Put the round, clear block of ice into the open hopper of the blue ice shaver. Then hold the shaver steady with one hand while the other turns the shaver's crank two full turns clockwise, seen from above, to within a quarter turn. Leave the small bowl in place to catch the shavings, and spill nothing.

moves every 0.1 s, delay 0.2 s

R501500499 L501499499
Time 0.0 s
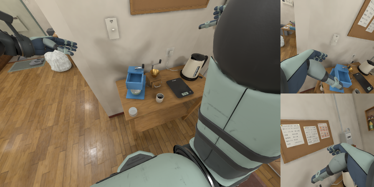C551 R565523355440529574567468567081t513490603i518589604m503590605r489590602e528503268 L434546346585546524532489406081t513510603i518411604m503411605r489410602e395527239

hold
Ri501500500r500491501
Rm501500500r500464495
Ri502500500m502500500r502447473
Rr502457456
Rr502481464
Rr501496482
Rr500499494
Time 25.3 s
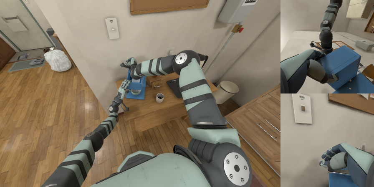C551 R482603410437550559548466581006t514529605i520548605m505548605r492534556e545549324 L484626368558505581497600496062t513493605i517413605m503422605r489415602e447621274

R535500504
R534499495t499503499
R532499488
R526499479t498502499
R519500472t498502499i499498499m500497499 Lt500484499i500508503
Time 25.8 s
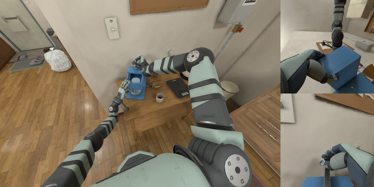C551 R499603411437550559548466581006t513531605i520549606m505550606r492534556e557545323 L484626368558505581497600496062t513493605i517413605m503422605r489415602e446621274

R511500471t499500500m500496499
R505500474t501499501i499498500m500496499
R500500479m500496499
R498500485t501499500 Lt500482498i500510503r500504501
R498499492i501500500
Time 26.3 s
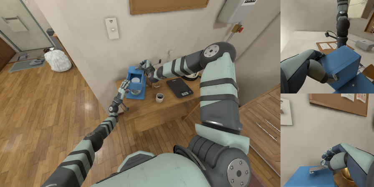C551 R505603398437550559548466581003t512532605i519548606m505548605r492534556e565540320 L484626368558505581497600496064t513493605i518412604m503422605r489415602e446621274

hold
hold
hold
hold
Rm500500499
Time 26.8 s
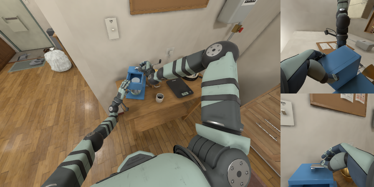C551 R505603396436550559548466581003t513531604i520548606m505546605r492534556e565539319 L484626368558505581497600496064t513493605i518411604m503422605r489415602e446621274

hold
Rt500499500i500501500m500501500 Lt500485499i499509503m501508500r500503500
Rt500495500i500505500m501505500 L500500498t500494500i500504501m500503500r500501500
Rt500492500i500508500m501510500 L500499498t500501500i501500500m500500501r500499500
Rt500490500i500510500m500512500 L500498497i500501500m500499500
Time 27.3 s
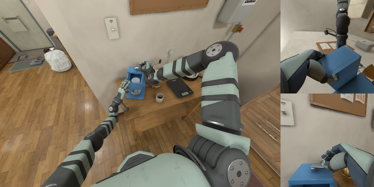C551 R505603396436550559548466581006t513530604i520549605m505548605r492534556e565539319 L484625368558505581497600496065t513494605i518411604m503422606r489415602e446621274

Rt500489500i500511500m499511501 L500497497r500499500
Rt500489500i500511500m499510501 L500496498t500500499m500499500r500499500
L499495497t500501500m500498500r500497500
R504494494 L496495492t500505500i500499500m500494500r500497500
R509489489 L490496485t500511500m500491500e465497495
